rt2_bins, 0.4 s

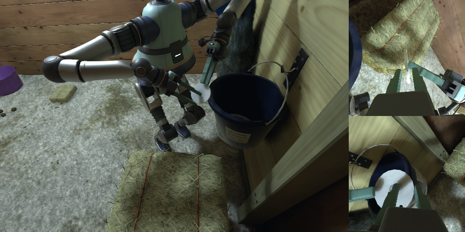R 438 -157 960, 55 59 -60, -1 -71 -70, 31. L 428 -97 1002, 25 -68 -68, 1 -71 71, 22. Camera 783 -495 1396, -56 37 -74, 62 78 -8

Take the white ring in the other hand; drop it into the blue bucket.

0 128 128 128 128 128 128 184 130 122 122 128 128 128 186
